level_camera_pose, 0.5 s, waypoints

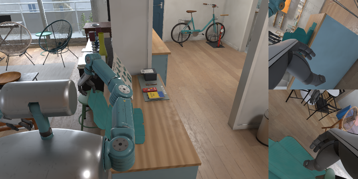R -278 605 1017, 25 95 18, -97 26 -2, 37, tips 15 21 125, 21 73 125, 4 73 125. L -645 748 865, 14 93 34, -99 13 3, 62, tips 15 -8 124, 21 -85 125, 4 -85 125. Base. Camera 1737, -1 50 86, 100 2 0
R430651504525595518403526498037t500500500i500500500m500500500 L339687466514593534401513503062t500500500i500500500m500500500 B500500500

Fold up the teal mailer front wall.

Ri500501500 Lt500500501 B501505500
